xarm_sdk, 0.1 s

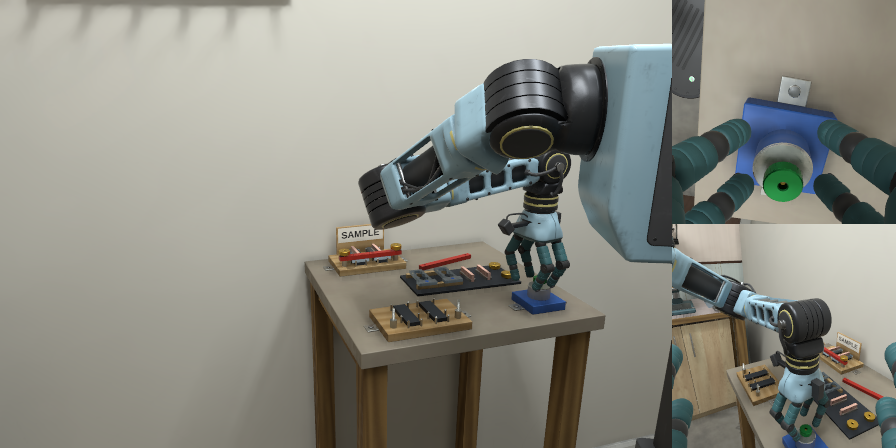R 337 -80 317, 7 100 -7, 100 -7 0, 112, tips 19 -66 131, 19 66 131, -19 66 131, -19 -66 131. L 384 138 61, 0 0 -100, 83 56 0, 37, tips 19 27 131, 19 -27 131, -19 -26 131, -19 27 131. Base. Camera -623 359 468, 94 15 -29, 15 -99 -2
right.set_servo_cartesian([337.1, -80.2, 316.7, 179.0, -86.0, 87.1])
right.set_gripper_position(850)
right.move_thumb(18.6, -65.8, 131.2)
right.move_index(18.6, 65.7, 131.2)
right.move_middle(-18.6, 65.7, 131.2)
right.move_ring(-18.6, -65.7, 131.2)
left.set_servo_cartesian([383.9, 137.5, 61.4, 180.0, 0.0, 123.9])
left.set_gripper_position(282)
left.move_thumb(18.6, 26.7, 131.1)
left.move_index(18.6, -26.6, 131.2)
left.move_middle(-18.6, -26.4, 130.9)
left.move_ring(-18.6, 26.6, 131.2)
base.move(0.0, 0.0, 0.0)

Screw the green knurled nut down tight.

right.set_servo_cartesian([337.2, -80.5, 316.7, 178.2, -86.0, 87.9])
left.set_servo_cartesian([377.3, 127.8, 60.9, 180.0, -0.1, 162.9])
left.set_gripper_position(284)
left.move_thumb(18.6, 26.8, 131.1)
left.move_index(18.6, -26.9, 131.2)
left.move_middle(-18.6, -26.2, 130.9)
left.move_ring(-18.6, 26.8, 131.2)
